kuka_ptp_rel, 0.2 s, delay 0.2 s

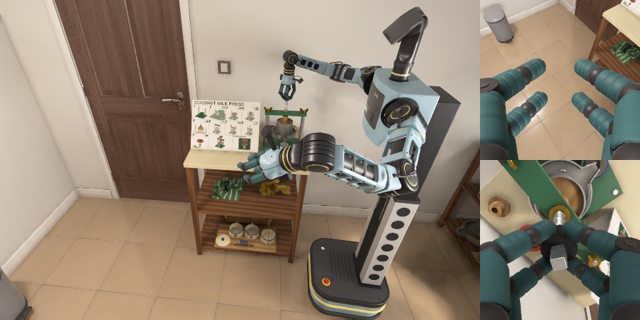R joints 55 67 -39 96 -101 109 144, 462 -405 319, -1 0 -100, 55 84 0, 6, tips 19 -11 128, 19 11 128, -19 9 127, -19 -10 128. L joints 49 68 -4 64 -83 86 -136, 549 535 476, 70 -44 -56, -53 -85 0, 25, tips 19 20 131, 19 -21 131, -19 -21 131, -19 20 131. Torso joints 850. Base. Camera 474 1133 907, 14 -82 -56, -99 -17 0

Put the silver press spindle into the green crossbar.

R: PTP_REL {A1 -0.13, A2 0.19, A3 0.11, A4 0.30, A5 0.11, A6 -0.03, A7 0.90}
R: GRIP(33.2)
R: SET_thumb({thumb_x -0.2, thumb_y -7.0, thumb_z 1.6})
R: SET_index({index_x 0.0, index_y 9.3, index_z 2.2})
R: SET_middle({middle_x 0.0, middle_y 9.6, middle_z 2.3})
R: SET_ring({ring_x 0.0, ring_y -8.8, ring_z 2.3})
L: PTP_REL {A1 -0.37, A2 0.18, A3 0.27, A4 0.19, A5 0.21, A6 -0.03, A7 0.03}
L: GRIP(24.3)
